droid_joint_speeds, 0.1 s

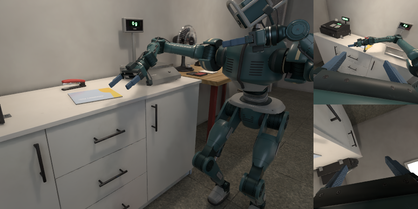R joints 110 63 -114 106 38 -39 -102, 624 -306 347, 90 7 -43, -2 99 12, 110. L joints 67 48 -32 130 -84 53 5, 374 42 519, 30 -93 -21, -95 -30 -4, 110. Torso joints 248. Camera 1128 421 566, -67 -67 -33, -71 71 0

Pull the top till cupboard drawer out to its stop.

[-0.07, -0.65, -0.28, -0.16, 0.30, -0.98, -0.36, 0.00, 0.00, 0.00, 0.00, 0.00, -0.01, 0.00, 0.00, 0.00, 0.000]
